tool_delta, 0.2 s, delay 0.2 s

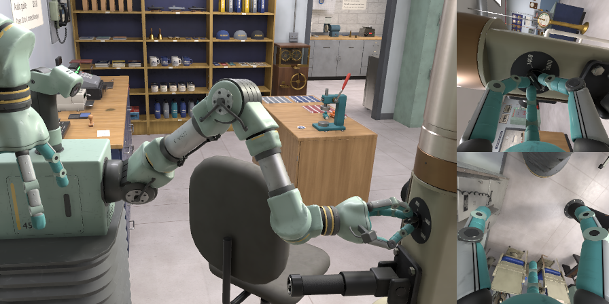R -316 316 626, 0 100 0, 99 0 11, 142, tips 0 -82 147, 71 41 147, -71 41 147. L 374 434 804, 100 0 9, 6 78 -63, 13, tips 0 19 145, 9 -9 143, -9 -8 143. Camera 1565, 1 35 94, 100 -2 0

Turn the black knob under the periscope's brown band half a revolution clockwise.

R500500500500500500500 L500501500500500500523t500507501i513495503m487495503
